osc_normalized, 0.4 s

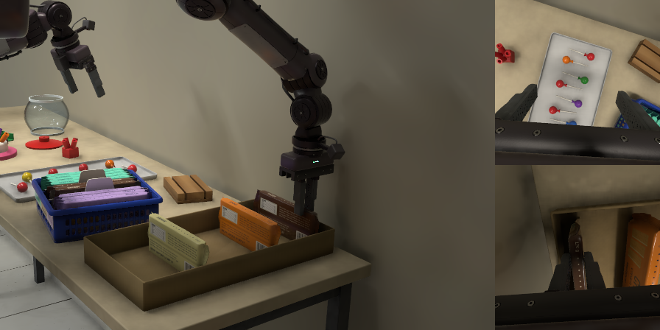R 498 -523 87, 0 0 -100, -98 19 0, 18. L 451 161 241, 37 -6 -93, -2 -100 6, 110. Base. Camera -587 -1284 564, 73 62 -28, 66 -75 4

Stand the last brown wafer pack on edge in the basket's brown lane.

[-0.008, 0.011, 0.404, -0.002, 0.000, 0.015, 0.73, 0.000, 0.000, 0.000, 0.000, 0.000, 0.000, -1.00, 0.000, 0.000, 0.000]
